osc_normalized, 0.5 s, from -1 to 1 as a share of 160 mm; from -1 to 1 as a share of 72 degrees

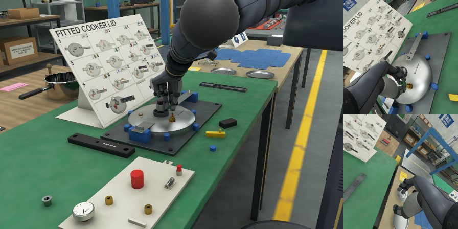R 419 -437 312, 0 0 -100, 100 0 0, 40, tips 15 19 124, 24 75 125, 6 74 125, -10 40 66, -21 39 60. L 389 264 98, 0 0 -100, -88 48 0, 6, tips 15 -35 124, 24 -57 126, 6 -55 126, -10 -42 58, -22 -42 52. Camera -138 1005 457, 53 -75 -39, -82 -58 -1

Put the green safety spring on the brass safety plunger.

[0.000, 0.000, 0.000, 0.000, 0.000, 0.000, 0.15, 0.000, 0.000, 0.000, 0.000, 0.000, 0.000, 0.000, 0.000, 0.000, 0.000, 0.000, 0.000, 0.000, 0.000, 0.000, -0.001, -0.002, 0.002, 0.000, 0.000, 0.000, 1.00, 0.000, 0.000, 0.000, 0.000, 0.000, 0.000, 0.000, 0.000, 0.000, 0.000, 0.000, 0.000, 0.000, 0.000, 0.000]
